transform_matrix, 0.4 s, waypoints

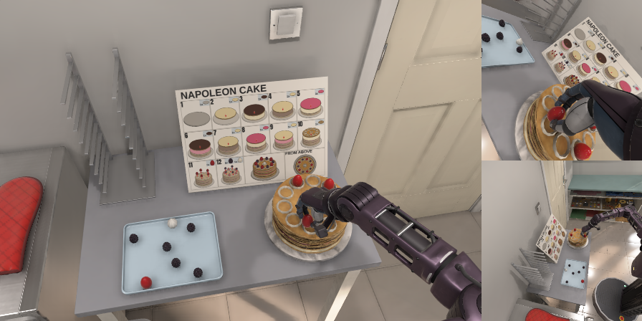R 529 -227 946, 0 1 -100, 83 56 0, 21, tips 12 23 105, 21 56 106, 5 56 106, -9 34 52, -18 33 47. Base. Camera 43 -89 1721, 65 3 -76, 3 -100 -1
matrix: -0.558 0.830 -0.001 0.529 0.830 0.558 0.006 -0.227 0.006 0.003 -1.000 0.946; gripper: 0.021; thumb: 0.012 0.023 0.105; index: 0.021 0.056 0.106; middle: 0.005 0.056 0.106; ring: -0.009 0.034 0.052; little: -0.018 0.033 0.047
base: 0.000 0.000 0.000

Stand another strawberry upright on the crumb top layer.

matrix: -0.558 0.830 -0.004 0.531 0.830 0.558 -0.001 -0.240 0.001 -0.004 -1.000 0.942; gripper: 0.007; thumb: 0.013 0.028 0.103; index: 0.020 0.052 0.105; middle: 0.005 0.054 0.105
